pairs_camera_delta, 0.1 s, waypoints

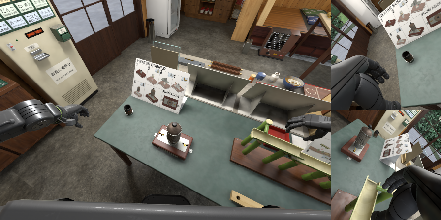R 509 93 501, -1 60 80, -75 -53 38, 44, tips 13 11 104, 18 68 105, 3 68 105, -11 68 102, -23 70 91. L -356 45 566, -1 60 80, -4 80 -60, 44, tips 12 -11 104, 18 -68 105, 3 -68 106, -11 -68 103, -23 -70 91. Base. Camera 768, 0 -61 -80

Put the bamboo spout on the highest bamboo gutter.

R: position x=+16 y=+36 z=-32 rotation rx=-0.5 ry=+6.1 rz=+8.2 grip=+1 thumb thumb_x=+0 thumb_y=+0 thumb_z=+0 index index_x=+0 index_y=+0 index_z=+0 middle middle_x=+0 middle_y=+0 middle_z=+0 ring ring_x=+0 ring_y=+0 ring_z=+0 little little_x=+0 little_y=+0 little_z=+0 | L: position x=-1 y=+0 z=+0 rotation rx=+0.7 ry=+0.0 rz=+0.1 grip=-1 thumb thumb_x=+0 thumb_y=+0 thumb_z=+0 index index_x=+0 index_y=+0 index_z=+0 ring ring_x=+0 ring_y=+0 ring_z=+0
